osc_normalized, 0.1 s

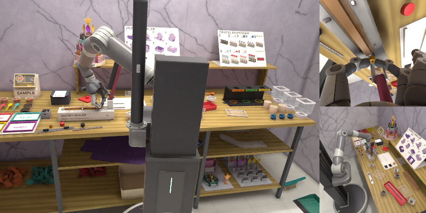R 470 385 89, 3 -34 -94, 94 -30 14, 10, tips 0 -18 158, 30 110 168, 0 15 161, -30 107 171. Base. Camera -1008 149 739, 91 -8 -40, -6 -100 7

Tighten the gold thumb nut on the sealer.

[0.000, 0.000, 0.000, -0.002, 0.002, -0.158, 1.00, 0.000, 0.000, 0.000, 0.000, -0.016, 0.010, 0.000, 0.000, 0.000, 0.000, -0.008, 0.003, 0.000, 0.000, 0.000]
